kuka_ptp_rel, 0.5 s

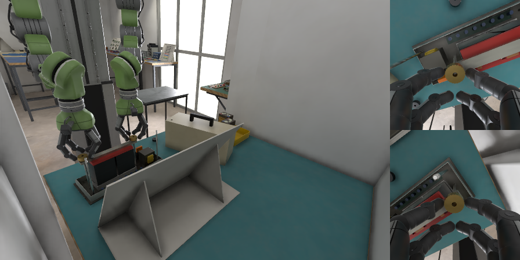R joints 3 -11 42 73 132 132 -111, 472 -218 139, 0 0 -100, -50 -86 0, 28, tips 18 -22 147, 18 22 147, -18 8 142, -18 -8 142. L joints -32 -2 47 53 138 122 -120, 459 -42 140, 0 0 -100, -34 -94 0, 29, tips 18 22 147, 18 -23 147, -18 -9 143, -18 10 143. Torso joints 836. Base. Camera 1054 -349 494, -59 67 -45, 72 69 7

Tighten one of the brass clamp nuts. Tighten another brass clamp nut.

R: PTP_REL {A1 2.18, A2 -2.14, A3 4.70, A4 -3.74, A5 1.31, A6 -1.97, A7 -47.82}
R: GRIP(31.3)
R: SET_thumb({thumb_x 0.0, thumb_y 1.7, thumb_z 0.0})
R: SET_index({index_x 0.0, index_y -0.1, index_z 0.0})
R: SET_middle({middle_x 0.0, middle_y 12.5, middle_z 3.6})
R: SET_ring({ring_x 0.0, ring_y -12.5, ring_z 3.6})
L: PTP_REL {A1 -1.35, A2 3.96, A3 -4.98, A4 1.61, A5 -0.75, A6 1.08, A7 47.66}
L: GRIP(31.3)
L: SET_thumb({thumb_x 0.0, thumb_y -1.2, thumb_z 0.3})
L: SET_index({index_x 0.0, index_y 2.5, index_z 0.0})
L: SET_middle({middle_x 0.0, middle_y -9.7, middle_z 3.1})
L: SET_ring({ring_x 0.0, ring_y 8.5, ring_z 3.4})
